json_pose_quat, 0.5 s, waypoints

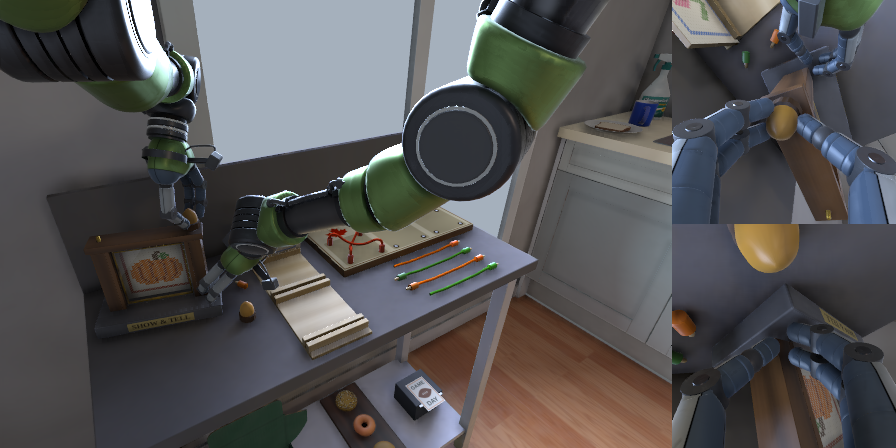R 586 13 47, 39 49 -78, -61 77 18, 6, tips 0 -12 145, 12 11 147, -12 11 146. L 625 27 194, 12 -11 -99, -74 65 -17, 18, tips 0 18 144, 12 -17 146, -12 -17 146. Base. Camera -40 125 518, 75 -46 -48, -52 -85 1
{"right": {"position": [0.586, 0.013, 0.047], "rotation": [0.274, -0.281, 0.901, 0.185], "gripper": 0.006, "thumb": [0.000, -0.012, 0.145], "index": [0.012, 0.011, 0.147], "middle": [-0.012, 0.011, 0.146]}, "left": {"position": [0.625, 0.027, 0.194], "rotation": [0.035, -0.411, 0.908, -0.076], "gripper": 0.018, "thumb": [0.000, 0.018, 0.144], "index": [0.012, -0.017, 0.146], "middle": [-0.012, -0.017, 0.146]}, "base": [0.000, 0.000, 0.000]}

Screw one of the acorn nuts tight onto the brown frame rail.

{"right": {"position": [0.584, 0.012, 0.038], "rotation": [0.272, -0.281, 0.902, 0.180], "gripper": 0.011, "thumb": [0.000, -0.013, 0.145], "index": [0.012, 0.018, 0.150]}, "left": {"position": [0.630, 0.029, 0.193], "rotation": [-0.018, 0.235, 0.969, -0.076], "gripper": 0.003, "thumb": [0.000, 0.009, 0.141], "index": [0.012, -0.009, 0.143], "middle": [-0.012, -0.011, 0.144]}}
